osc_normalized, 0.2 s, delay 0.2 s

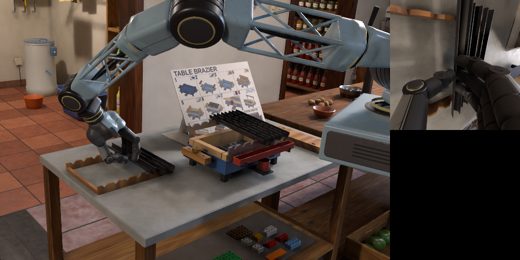R 801 131 50, -15 -55 -82, -23 -79 57, 0, tips 0 -10 174, 30 10 177, 0 10 177, -30 10 177. Base. Camera -57 1109 599, 50 -80 -33, -84 -54 5

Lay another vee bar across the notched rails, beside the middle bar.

[-0.045, -0.042, 0.227, 0.028, -0.018, 0.001, 1.00, 0.000, 0.000, 0.000, 0.000, 0.000, 0.000, 0.000, 0.000, 0.000, 0.000, 0.000, 0.000, 0.000, 0.000, 0.000]
